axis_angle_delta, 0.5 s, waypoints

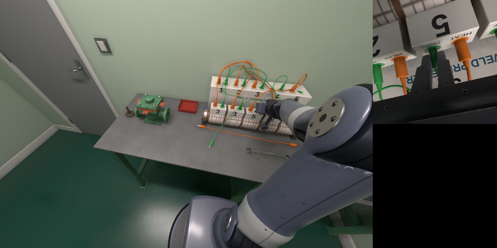R 596 -115 1009, 77 1 -64, -1 100 1, 11. Base. Head 12 48. Camera 18 170 1453, 65 14 -74, 21 -98 0

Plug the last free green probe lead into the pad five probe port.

position: -1.4 0.0 0.9; rotation: -0.93 -0.37 0.07 0.6; gripper: 2.3
base: 0.0 0.0 0.0
